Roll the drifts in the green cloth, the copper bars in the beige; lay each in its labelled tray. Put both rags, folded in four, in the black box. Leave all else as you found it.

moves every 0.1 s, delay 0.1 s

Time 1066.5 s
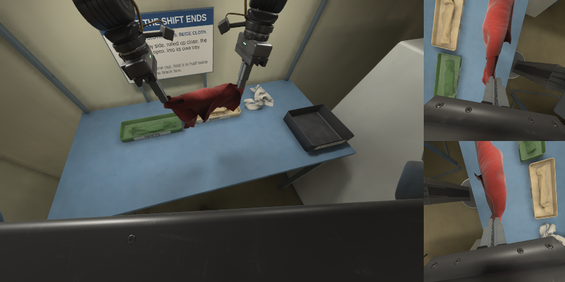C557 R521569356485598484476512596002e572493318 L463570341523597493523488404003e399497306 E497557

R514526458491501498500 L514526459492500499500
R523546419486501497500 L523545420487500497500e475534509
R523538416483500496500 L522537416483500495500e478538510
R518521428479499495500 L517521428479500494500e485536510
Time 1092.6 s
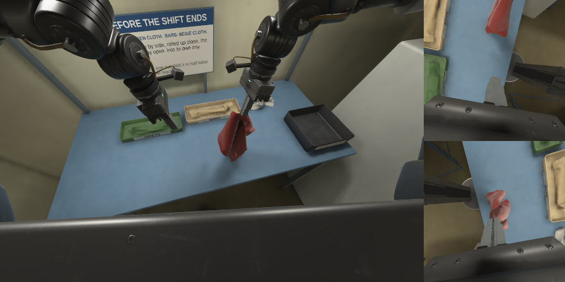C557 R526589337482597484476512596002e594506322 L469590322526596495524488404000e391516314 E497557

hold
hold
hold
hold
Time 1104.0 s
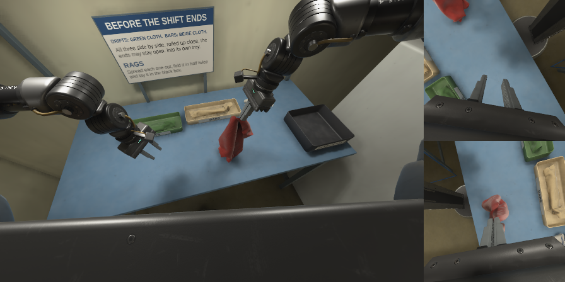C557 R528599340470595491476501597002e604515322 L444624317526597503450516415033e368547303 E497557

hold
R502502500 L500501500
R510508502 L503504502501503502500
R517514504 L506506503501507503500
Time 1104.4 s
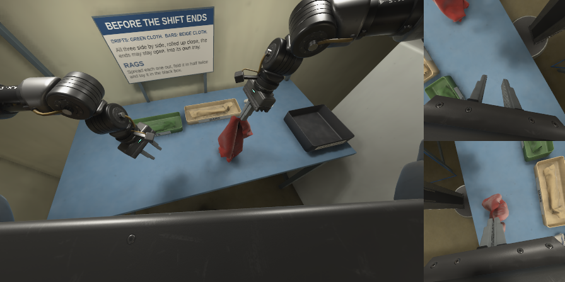C557 R529600340470595491476501597002e605516322 L445624317525597503449516416033e369547305 E497557

R521517506501500500500 L508507504502508504500
R522518506 L508507505502508504500
R521520505501500500500 L509507505502508504500e518497515
R520521505 L511507505501508504500e520494517
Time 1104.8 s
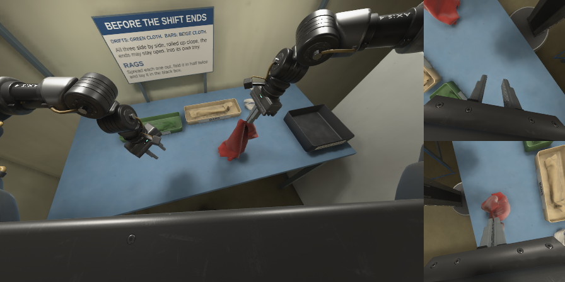C557 R538608342470595492476501597002e611522320 L448628319520598503438515423033e375548310 E497557

R520522505 L513507505501508503500e520496516
R521523505 L513508506501508503500
R521522505 L513507506501508503500
R521523505 L513508505501508503497e521496513
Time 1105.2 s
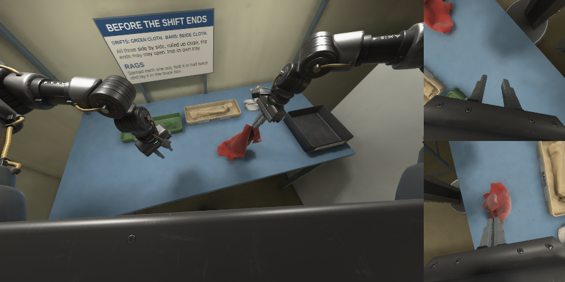C557 R547618345470595492476500597002e616528319 L454632321516599502429513431033e385548317 E497557

R520522504 L513507505502509503500
R520521505 L513507505502509503500
R520521505 L513506506501508503500
R520523505 L513508506501508503500
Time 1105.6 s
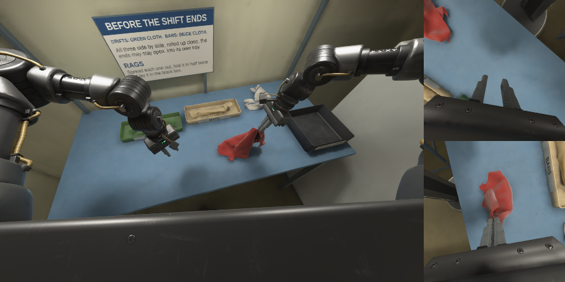C557 R555626347470595492476500597002e620534317 L459634324512599502420511441030e394546322 E497557

R517525504e505512498 L514508505501508502500
R516526504e503512499 L516509505500509502500
R514526503e502514500 L516509506500509502500
R514526503e502515500 L517509505501509502500
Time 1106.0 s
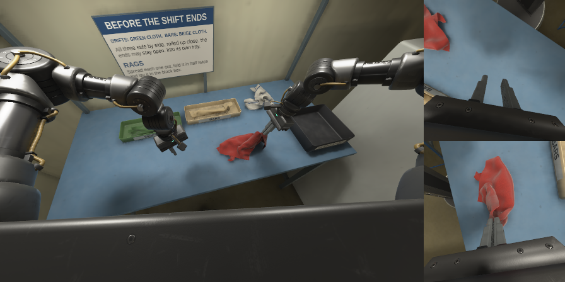C557 R562637349470595492476500597002e622539317 L466637326508600501413508452030e403548325 E497557

R514526503e504517499 L517509505501508502500
R514527503e505525497 L517509505500509502500
R514527503e504522498 L517509506500509501500
R514525504 L516509505500508501500
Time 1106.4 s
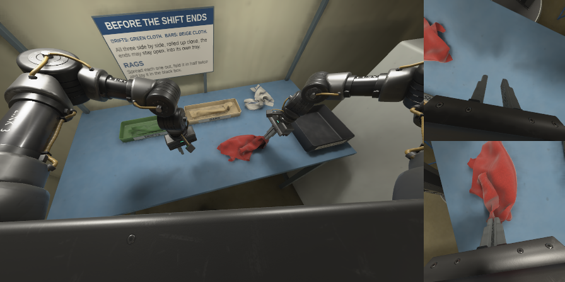C557 R568648350470595492476500597002e624547316 L473640328506600501407506464030e412550328 E497557

R510521503 L512508504501507502500
R507517501 L509506503501506501500
R505514501 L508505502500506501500
R505513501 L507505501500505501500
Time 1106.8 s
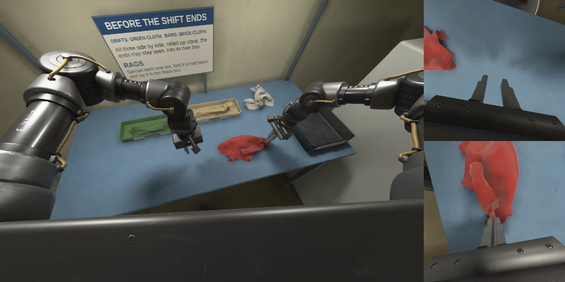C557 R572656351470595492476500597002e623552316 L478643330504600501404504473030e419552329 E497557

R503508501 L505504501
R501503500 L502502501500501500500
hold
hold
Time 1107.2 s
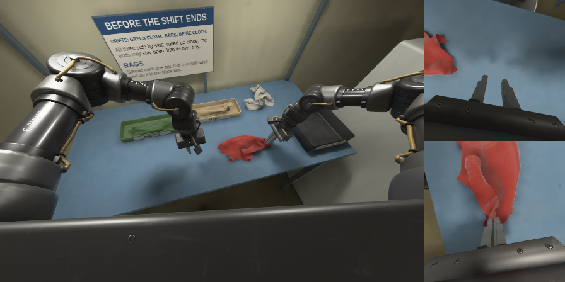C557 R573658351470595492476500597002e623553316 L479644330503600500403503476030e421552329 E497557

hold
L501501501
L510504506500501500500
L520507511500502501500
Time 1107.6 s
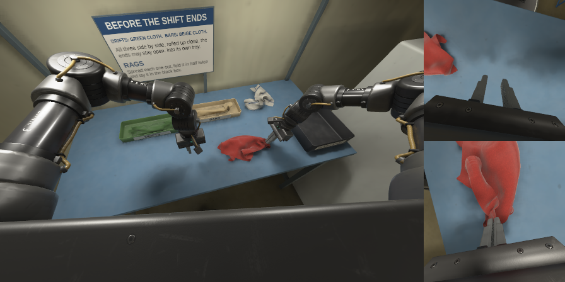C557 R573658351470595492476500597002e623553316 L481645331504600500403504476030e422553330 E497557

L525509513
L526509513500502501500
L526509513
L525509514500502500500
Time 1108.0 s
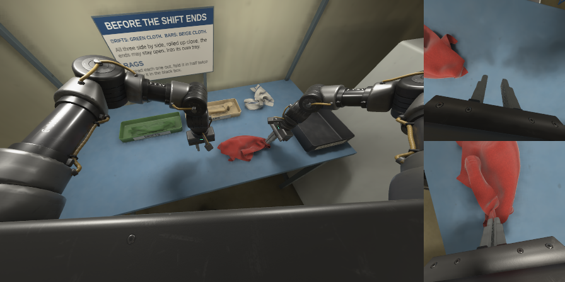C557 R573658351470595492476500597002e623553316 L491648337502600500402502479030e435555330 E497557

L525509514500502500500
L525509513501502500500
L521510511
L516511509500501500500
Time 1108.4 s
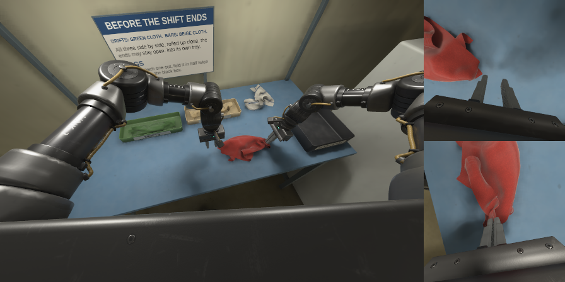C557 R573658351470595492476500597002e623553316 L501652342502600500402502481030e446558329 E497557

L513511508500502500500
L512511507
L513511507501502500500
L513510507
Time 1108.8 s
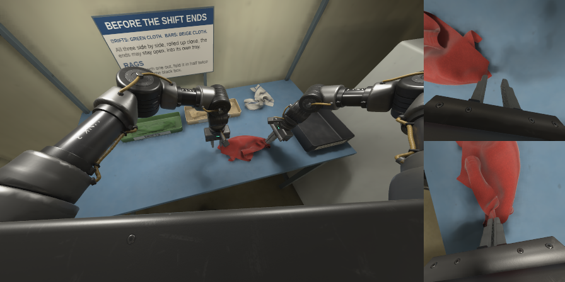C557 R573658351470595492476500597002e623553316 L507657346502600500401502484030e455561327 E497557

L508506505
hold
hold
hold
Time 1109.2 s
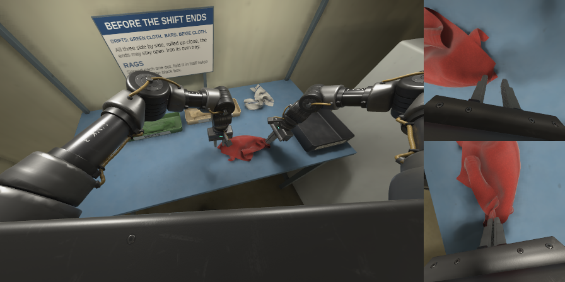C557 R573658351470595492476500597002e623553316 L509658347501600500401501484030e457562327 E497557

hold
L496505500500500501500
L491510500499500502500
L488511500499500503500
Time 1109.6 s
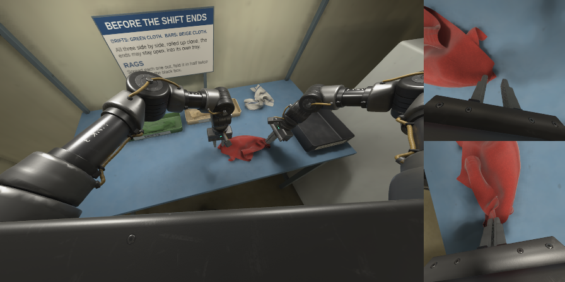C557 R573658351470595492476500597002e623553316 L507660347500600500401500484030e457564327 E497557

L488510500
L493509500500500502500
L497507500500500501500
L500506499
